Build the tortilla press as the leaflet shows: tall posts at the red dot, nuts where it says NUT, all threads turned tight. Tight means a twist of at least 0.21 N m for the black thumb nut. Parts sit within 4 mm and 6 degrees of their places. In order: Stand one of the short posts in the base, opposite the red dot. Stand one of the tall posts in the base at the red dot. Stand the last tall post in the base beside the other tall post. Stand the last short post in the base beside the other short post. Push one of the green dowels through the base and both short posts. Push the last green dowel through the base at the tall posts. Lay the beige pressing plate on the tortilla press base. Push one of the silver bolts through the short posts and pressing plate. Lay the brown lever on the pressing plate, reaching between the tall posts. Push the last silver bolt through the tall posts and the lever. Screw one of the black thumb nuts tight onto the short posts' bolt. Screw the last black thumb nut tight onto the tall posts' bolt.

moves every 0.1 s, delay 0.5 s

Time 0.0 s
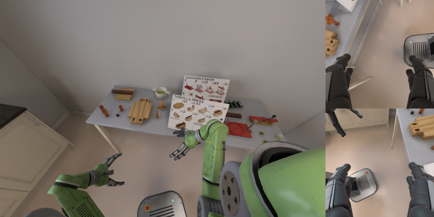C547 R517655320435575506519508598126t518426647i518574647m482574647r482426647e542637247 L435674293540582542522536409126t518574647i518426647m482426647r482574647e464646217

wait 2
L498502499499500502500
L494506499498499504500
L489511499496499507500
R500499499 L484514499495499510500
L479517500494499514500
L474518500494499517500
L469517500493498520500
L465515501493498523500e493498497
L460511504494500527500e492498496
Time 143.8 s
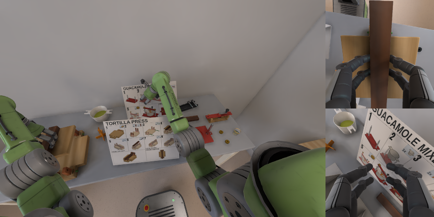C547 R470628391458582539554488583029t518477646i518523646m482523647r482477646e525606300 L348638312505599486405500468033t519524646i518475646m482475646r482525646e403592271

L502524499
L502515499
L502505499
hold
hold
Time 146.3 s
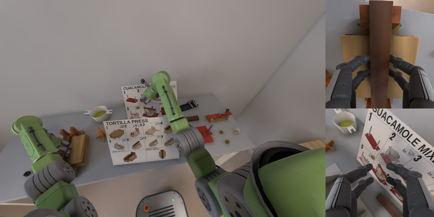C547 R471628391458582539554488583029t518477646i518523646m482523647r482477646e525606300 L348669312503599488405499468033t519524646i518475646m482475646r482525646e406611269

R503498498 L501499499t500481493i500529488m500529488r500471488
R510495494 Lt500493498i500510497m500511497r500490497
R519491489 Lt500501500i500500501m500499500r500501500
R531485482 L502498499t500501500i500499500m500499500r500501500
R541480477 Lt500501500i500498500m500498500r500501500
R545478475e519501483 Lt500501500i500498500m500498500r500501500
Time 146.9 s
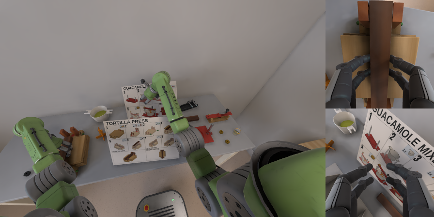C547 R471628391458582539554488583029t518477646i518523646m482523647r482477646e525606300 L348670312503599488405499469033t519524646i518475646m482475646r482525646e405612269

R543480476 L502497499t500505500i500495500m500494500r500506500
R534484482 L502489499t500508500i500494500m500494500r500508500
R523489488 L501480500t500506500r500506500
R512495494 L502474502r500503500
L505473507501501500500
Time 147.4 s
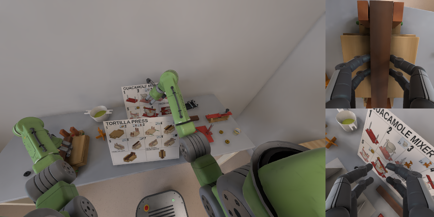C547 R482622384458582539554488583029t518477646i518523646m482523647r482477646e531607294 L348670312503599489405499468038t519527646i518473646m482473646r482527647e405612269

R501499499 L513479518503502500500
L521486530506504501500
L529490542508506502500
L535490549509507502500
L540489552510508502500
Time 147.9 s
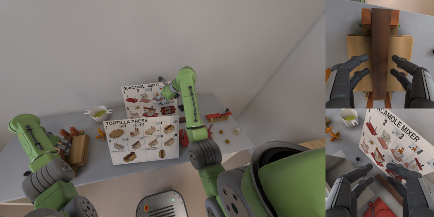C547 R496615377458582539554488583029t518477646i518523646m482523647r482477646e536606289 L348663313502599489405499468051t519534646i518467646m482467646r482534647e405609270

L543488551511508502500
L546487548511508501500
L548486546511508500500
L550486543511508499500
L552486540511508499500
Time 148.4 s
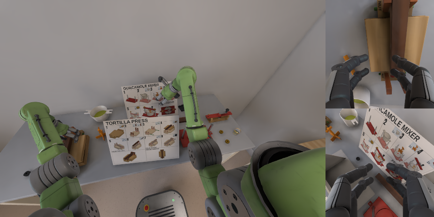C547 R496615377458582539554488583029t518477646i518523646m482523647r482477646e537605289 L359656331500600499403499476052t519534646i518467646m482467646r482534647e410606274

L553485537510508499500
L555484535510508499500
L557483532511508498500
L558483528511508497500
L559482525510508497500
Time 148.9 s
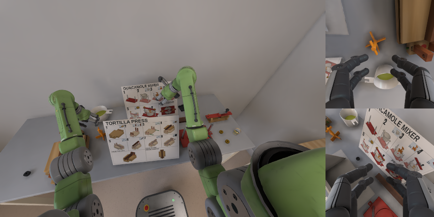C547 R496615376458582539554488583029t518477646i518523646m482523647r482477646e536605289 L383649357499598518400501491052t519534646i518467646m482467646r482534647e421607280

L560481522510508497500
L561481518510509496500
L561481515509509496500
L556482512508508496500
L549484510508506496500
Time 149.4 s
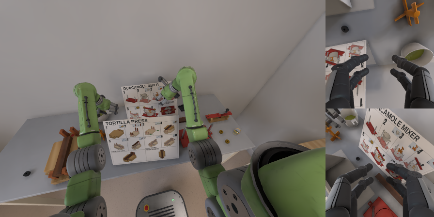C547 R496615376458582539554488583029t518477646i518523646m482523647r482477646e536605288 L413641376505593536400503506052t519534646i518467646m482467646r482534647e431608283

L536488507506505497500
L524492503504503498500
L511496501
L503498499501501499500
hold
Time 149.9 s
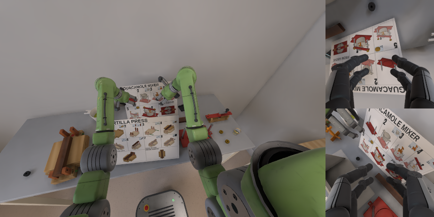C547 R496615376458582539554488583029t518477646i518523646m482523647r482477646e536605288 L444631386517586548403507521052t519534646i518467646m482467646r482534647e441608285

hold
hold
hold
R500500499 L499500499
R499500499
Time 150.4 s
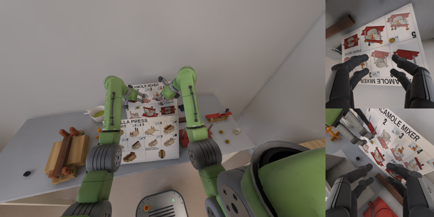C547 R496615376458582539554488583029t518477646i518523646m482523647r482477646e536605288 L456628389522582553404508527052t519534646i518467646m482467646r482534647e445608285

L499500499
hold
hold
hold
B501499497
B503494490
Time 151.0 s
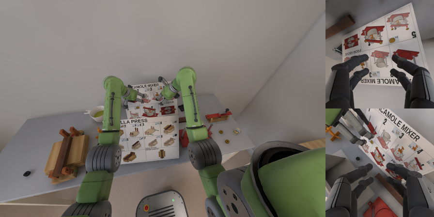C547 R496615377458582539554488583029t518477646i518523646m482523647r482477646e536606288 L455628389522582553404508527052t519534646i518467646m482467646r482534647e445608285

B506488480
B509481469
B512475458
B514469448
B516464440
B517459432
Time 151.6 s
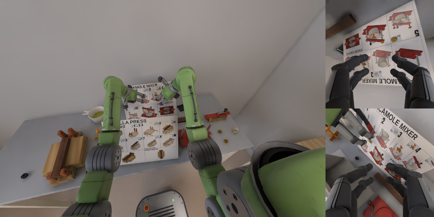C547 R496615377458582539554488583029t518477646i518523646m482523647r482477646e536606289 L456628389522582553404509527052t519534646i518467646m482467646r482534647e445608285

B518456427
B519454423
B520452420
B521451419
B521451419
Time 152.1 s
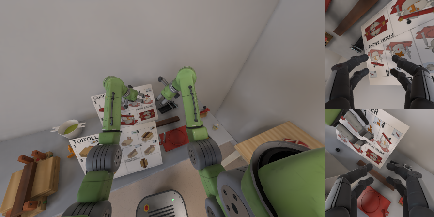C547 R496615377458582539554488583029t518477646i518523646m482523647r482477646e533606288 L456628389522582553404509527052t519534646i518467646m482467646r482534647e442608282

B520453421
B519454423
B518457429
B517461435
B515466443
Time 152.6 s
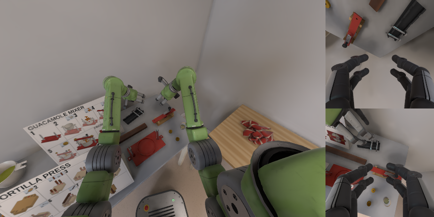C547 R496615376458582539554488583029t518477646i518523646m482523647r482477646e532605287 L455628388522582553404509527052t519534646i518467646m482467646r482534647e441608281

B513472451
B510478461
B508484472
B505489483
hold
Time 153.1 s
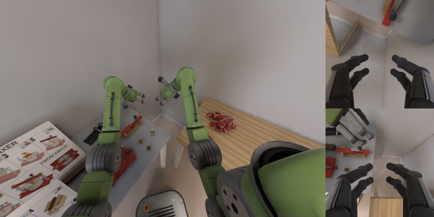C547 R496615376458582539554489583029t518477646i518523646m482523647r482477646e532605287 L455628388522582553404508527052t519534646i518467646m482467646r482534647e441608281

hold
hold
hold
hold
hold
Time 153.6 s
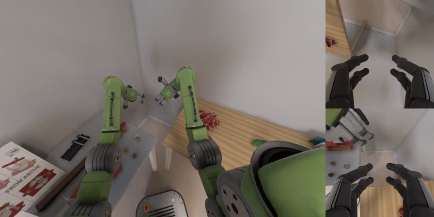C547 R495615376458582539554489583029t518477646i518523646m482523647r482477646e535605288 L455628388522582553404508527052t519534646i518467646m482467646r482534647e443608284

hold
hold
L499499498
hold
Lr500499500
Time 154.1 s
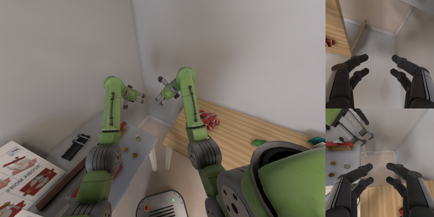C547 R496615377458582539554488583029t518477646i518523646m482523647r482477646e536606289 L455628389522582553404509527052t519534646i518467646m482467646r482534647e445608285

L497500497499497498500t500495500i500506500m500506500r500494500
L493502495497492496500t500489500i500510500m500510500r500489500
L485505492495486492500t500494499i500509498m500509498r500491498
L478507489493479488500t500480494i500529490m500529490r500470490
L472509486491473484500t500498500i500502500m500502500r500498500
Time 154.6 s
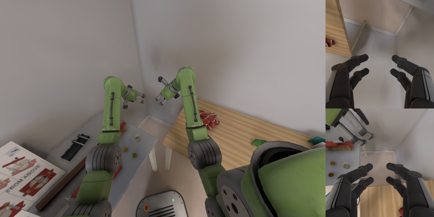C547 R496615377458582539554488583029t518477646i518523646m482523647r482477646e536606289 L455628389522582553404509527052t519534646i518467646m482467646r482534647e445608285

L468511484490469483500t500492499i500511498m500511498r500488497
L466512483490468482500t500506504i500489505m500488505r500512505
L467512483490467482500t500504502
L467511484489466483500r500509503
L467511484489467483500i500496501m500496501
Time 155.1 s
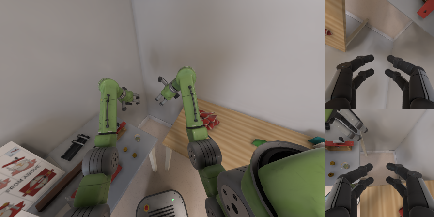C547 R496615376458582539554488583029t518477646i518523646m482523647r482477646e536606288 L448630385521583551403524501018t519519643i518485642m482486642r482514643e442609283

L467511484490466483500
L467512483490466484500
L467511483490466485500
L467511483490466485500
L467511484491465485500
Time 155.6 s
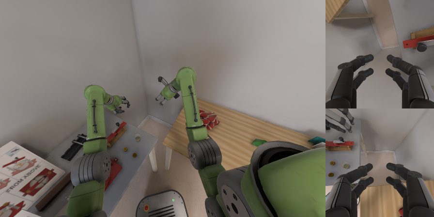C547 R496615377458582539554488583029t518477646i518523646m482523647r482477646e536606289 L430637377519586547432546443029t519523647i518478646m482477646r482523647e437608277

L467512484491465485500
L467511484491465486500
L467510484491464486500
L467511484492464487500
L467512483492464487500
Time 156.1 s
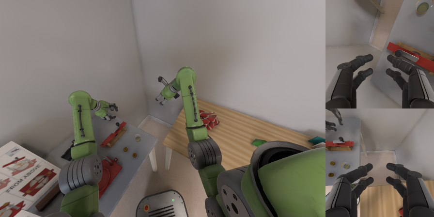C547 R496615377458582539554488583029t518477646i518523646m482523647r482477646e536606289 L413643369517589542494544410031t519524647i518477646m482477647r482523647e431606273

L467511483492464487500
Re500499501 L467511484492464487500e485502502
L467511484492464488500e485503503
Re500498501 L467511484492464489500e485503502
Re500497501 L467511484492463489500e484501502
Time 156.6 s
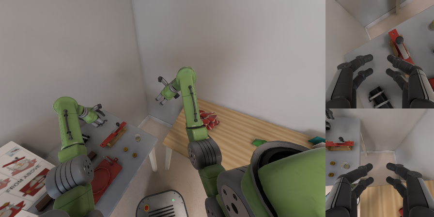C547 R496615377458582539554488583029t518477646i518523646m482523647r482477646e536606289 L395650361514591538560523423031t519524647i518477646m482477647r482523647e425604271

L468512483492463489500
L468510483493463490500
L468511484493463490500
L468511484493463490500
L467511484494462491500
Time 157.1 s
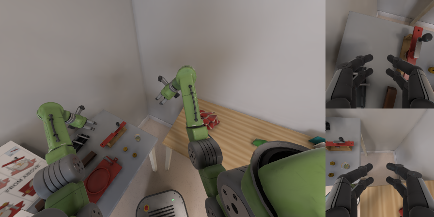C547 R496614377458582539554488583029t518477646i518523646m482523647r482477646e536604288 L377656352512594533597495476031t519524647i518477646m482477647r482523647e418602271

L467511484494462492500
L468511484494463492500
L470509484494465493500
L473509486495468494500
L479506489496475495500
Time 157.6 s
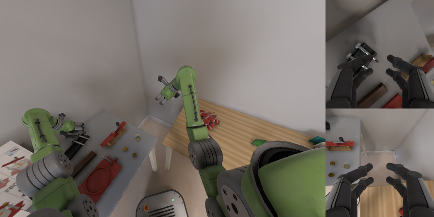C547 R496614377458582539554488583029t518477646i518523646m482523647r482477646e537604288 L359662344511595528587477544031t519524647i518477646m482477647r482523647e408599272

L486504492498483497500
L493501495499490499500
hold
hold
hold
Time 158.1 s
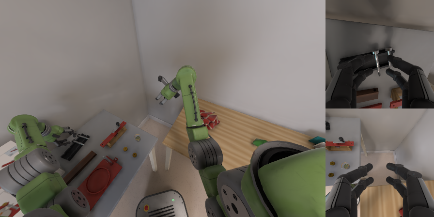C547 R496614377458582539554488583029t518477646i518523646m482523647r482477646e537604288 L343668337508597524540475588031t519524647i518477646m482477647r482523647e398596273

hold
hold
hold
L502499500
L503499500
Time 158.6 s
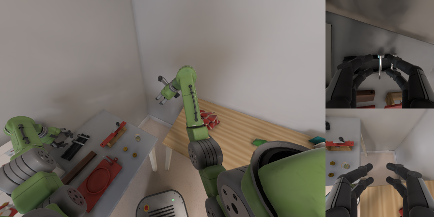C547 R496614377458582539554488583029t518477646i518523646m482523647r482477646e537604288 L340669335507597523528476593031t519524647i518477646m482477647r482523647e395596273

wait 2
L502500499
Re500499501 L504506500e502511501
L508512501
L511520502
Re500498501 L510522504e505528502
Re500498501 L508522504e504530502
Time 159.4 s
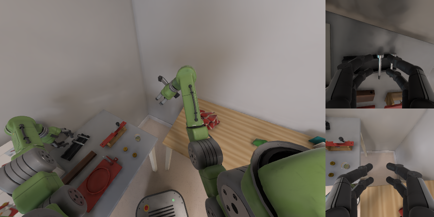C547 R496614377458582539554488583029t518477646i518523646m482523647r482477646e537604288 L340669335507597523528476593031t519524647i518477646m482477647r482523647e396596273

Re500498501 L505516503e501518503
L502508501
hold
hold
hold
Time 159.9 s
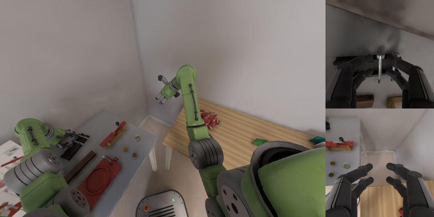C547 R496613377458582539554488583029t518477646i518523646m482523647r482477646e537603288 L343676337507597523529476593031t519524647i518477646m482477647r482523647e398603273

hold
Lt500497500i500502500m500503500r500497500
Lt500492500i500508500m500508500r500491500
Lt500488500i500512500m500512500r500488500
Lt500496499i500505499m500505499r500494499
Lt500494497i500509496m500508496r500492496
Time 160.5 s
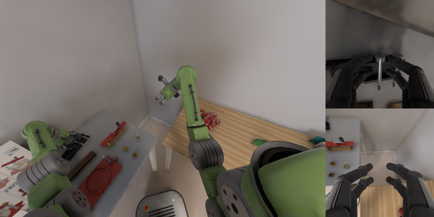C547 R496614377458582539554488583029t518477646i518523646m482523647r482477646e537603288 L344681338507597523529476593031t519524647i518477646m482477647r482523647e398608274

Lt500491495i500516493m500511494r500489494
L501497499i500515494
L500490497t500488496i500517494m500510497r500490497
L500482495r500491497
L500479494
L500480495
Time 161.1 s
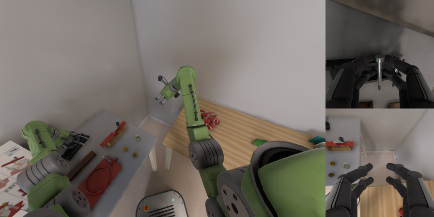C547 R496614377458582539554488583029t518477646i518523646m482523647r482477646e537603288 L344681338507597523529476593020t519518647i518482647m482486645r482513646e398608274

L501487497
hold
hold
hold
R493498496500500501500 L502496499500506502500
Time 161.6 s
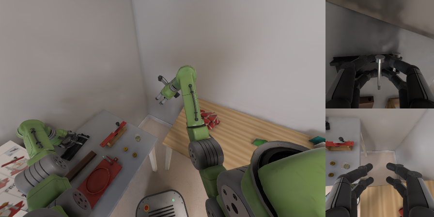C547 R496614377458582539554488583029t518477646i518523646m482523647r482477646e537603288 L344676336507597523529476593018t519517646i518483646m482489644r482511645e399607272

R483496492500501502500 L504494498501512504500
R470493486499501504500 L505490498502519506500
R460491482499502505500 L506488499503526508500
R450489480499502506500 L507485499504532510500
R445488478499502506500e490498499 L508485499504535511500e509511495
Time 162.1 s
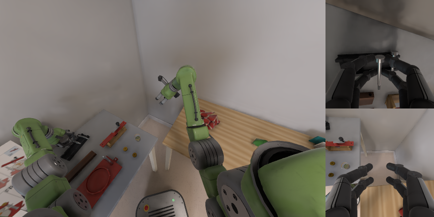C547 R496614377458582539554488583029t518477646i518523646m482523647r482477646e537603288 L344673336507597523528476593018t519517646i518483646m482489645r482511645e399606272

R449489479498502506500 L507484499503536512500
R456491482498502505500 L508484499502537513500
R468493487499501504500 L508484499502537513500
R480494490500500503500 L508484499502536513500
R492496494500500502500 L508483499502536513500
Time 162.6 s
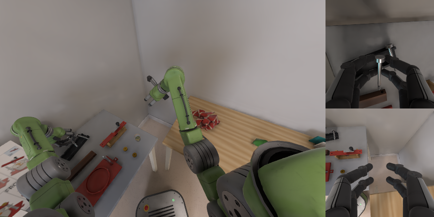C547 R478611370454580539557493582029t518477646i518523646m482523647r482477646e531603286 L345668336504597525564478573018t519517646i518483646m482489645r482511645e402608270

L509484499501536514500
L508484499501536514500
L508484499500536514500
L507484499500536514500
L507484499500536514500
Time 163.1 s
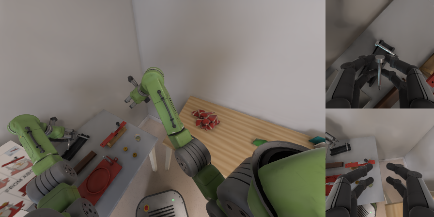C547 R457607362449577538559499580029t518477646i518523646m482523647r482477646e524602284 L349661336499596528599496516018t519517646i518483646m482489645r482511645e407613268

R501499499e500499501 L507484499499536515500e503507500
R501499499 L508484499499536515500i500517493m500510495r500492497
L508484499498535515500
L508484499498535515500
L508484499498535516500
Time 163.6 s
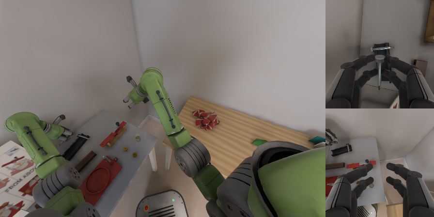C547 R456606362449577538559500580029t518477646i518523646m482523647r482477646e524602284 L352652336494595532582523447018t519517646i518483646m482489645r482511645e411616266

L508484499498535516500
L508484499497535516500
L508484499497535517500
L508484499497535517500
L508484499496534517500
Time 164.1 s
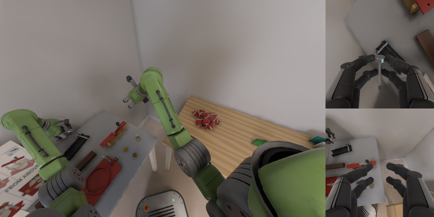C547 R456606362449577538559500580029t518477646i518523646m482523647r482477646e524601284 L355645336490593535531536412018t519517646i518483646m482490644r482511645e413618265

L507484499495534518500
Re500499501 L508484499495534518500e500505504
L508484499495534517500
Re491524514 L507484499495534518500
Re491524514 L508485499494534518500
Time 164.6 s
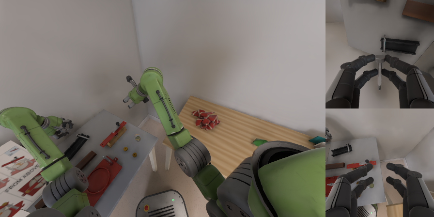C547 R456606362449577538559500580029t518477646i518523646m482523647r482477646e524601284 L359636336485591539456529415018t519517646i518483646m482490644r482511645e415620265

Re491524514 L508484499494533518500
Re491524514 L508483499494533519500
Re491524514 L508484499493533519500
Re491524514 L508484499493533519500
Re491524514 L508484499493532519500e503496501
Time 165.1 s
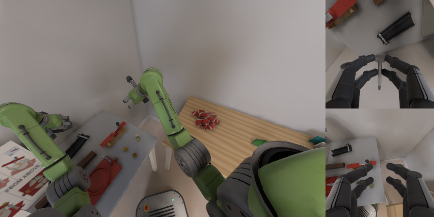C547 R456606362449577538559500580029t518477646i518523646m482523647r482477646e524601284 L362629336481589541412503452018t519517646i518483646m482490644r482511645e415622266

Re491524514 L508484498492532520500e505494500
Re491524514 L508484498492532520500e505493500
Re491524514 L508484499492532520500e505493500
Re491524514 L508484499491531520500e505492500
Re491524514 L507486499492528518500e504493500
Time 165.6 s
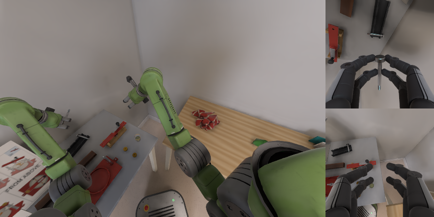C547 R456606362449577538559500580029t518477646i518523646m482523647r482477646e524601284 L365621336477587544406468512018t519517646i518483646m482490644r482511645e416622268

Re491524514 L506487499493524516500e504494499
Re491524514 L505491499495518512500
Re491524514 L504493499496512508500
Re491524514 L502496499498506504500
Re491524514
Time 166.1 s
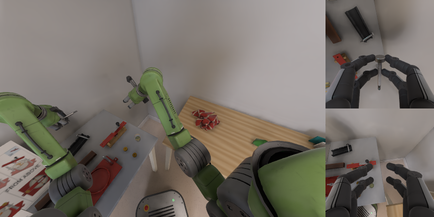C547 R456606362449577538559500580029t518477646i518523646m482523647r482477646e524601284 L369613335472584546445446564018t519517646i518483646m482490644r482511645e419619267

Re491524514
Re491524514 L502498499500500500500
Re491524514
Re491524514
Re491524514
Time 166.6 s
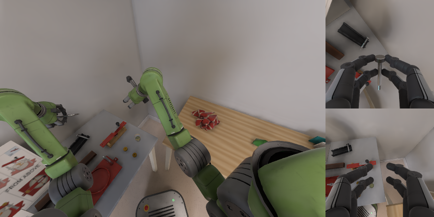C547 R456606362449577538559500580029t518477646i518523646m482523647r482477646e524601284 L370609336469583548477445581018t519517646i518483646m482490644r482511645e420617268

Re491524514
R502500500
hold
R502499499
Re491524514
Re491524514
hold
